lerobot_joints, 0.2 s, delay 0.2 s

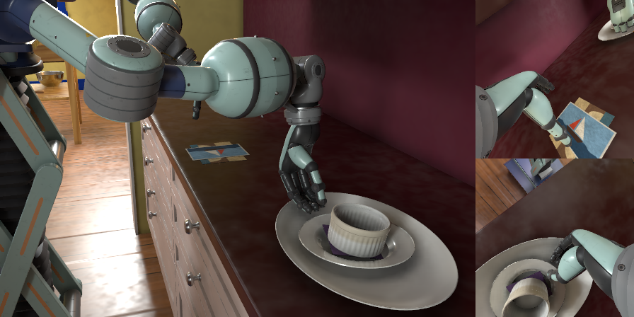R joints 51 51 -55 82 57 -90 -81, 555 -446 53, 20 -69 -69, -18 67 -72, 19, tips 15 31 124, 21 65 126, 5 65 125, -12 66 121. L joints 90 28 -115 119 24 -60 93, 505 7 108, 17 -7 -98, -89 41 -18, 96, tips 15 12 123, 21 -106 124, 4 -107 125, -13 -107 122. Torso joints 498. Camera 213 -1112 386, 28 90 -33, 96 -29 0
{"right_j1.pos": 50.7, "right_j2.pos": 50.6, "right_j3.pos": -54.8, "right_j4.pos": 82.2, "right_j5.pos": 56.7, "right_j6.pos": -89.9, "right_j7.pos": -81.4, "right_grip.pos": 20, "right_thumb_x.pos": 14.7, "right_thumb_y.pos": 30.9, "right_thumb_z.pos": 124.3, "right_index_x.pos": 21.0, "right_index_y.pos": 64.7, "right_index_z.pos": 125.6, "right_middle_x.pos": 4.8, "right_middle_y.pos": 65.3, "right_middle_z.pos": 124.9, "right_ring_x.pos": -12.4, "right_ring_y.pos": 66.0, "right_ring_z.pos": 121.5, "left_j1.pos": 90.3, "left_j2.pos": 28.3, "left_j3.pos": -115.5, "left_j4.pos": 119.2, "left_j5.pos": 23.8, "left_j6.pos": -60.4, "left_j7.pos": 93.1, "left_grip.pos": 100, "left_thumb_x.pos": 15.1, "left_thumb_y.pos": 12.5, "left_thumb_z.pos": 122.9, "left_index_x.pos": 21.3, "left_index_y.pos": -105.9, "left_index_z.pos": 124.1, "left_middle_x.pos": 3.6, "left_middle_y.pos": -106.7, "left_middle_z.pos": 125.4, "left_ring_x.pos": -12.6, "left_ring_y.pos": -107.0, "left_ring_z.pos": 121.5, "t1.pos": 497.6}

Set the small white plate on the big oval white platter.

{"right_j1.pos": 52.7, "right_j2.pos": 49.1, "right_j3.pos": -56.4, "right_j4.pos": 91.9, "right_j5.pos": 52.8, "right_j6.pos": -98.0, "right_j7.pos": -71.7, "right_grip.pos": 41, "right_thumb_x.pos": 14.9, "right_thumb_y.pos": 19.7, "right_thumb_z.pos": 124.3, "right_index_x.pos": 21.0, "right_index_y.pos": 74.3, "right_index_z.pos": 125.5, "right_middle_x.pos": 3.9, "right_middle_y.pos": 74.2, "right_middle_z.pos": 124.9, "right_ring_x.pos": -12.5, "right_ring_y.pos": 75.1, "right_ring_z.pos": 121.7, "left_j1.pos": 90.3, "left_j2.pos": 28.4, "left_j3.pos": -115.5, "left_j4.pos": 119.2, "left_j5.pos": 23.9, "left_j6.pos": -60.3, "left_j7.pos": 93.0, "left_grip.pos": 100, "left_thumb_x.pos": 15.1, "left_thumb_y.pos": 11.6, "left_thumb_z.pos": 123.7, "left_index_x.pos": 21.2, "left_index_y.pos": -105.5, "left_index_z.pos": 124.7, "left_middle_x.pos": 3.7, "left_middle_y.pos": -106.8, "left_middle_z.pos": 125.4, "left_ring_x.pos": -12.5, "left_ring_y.pos": -106.4, "left_ring_z.pos": 121.4, "t1.pos": 497.6}
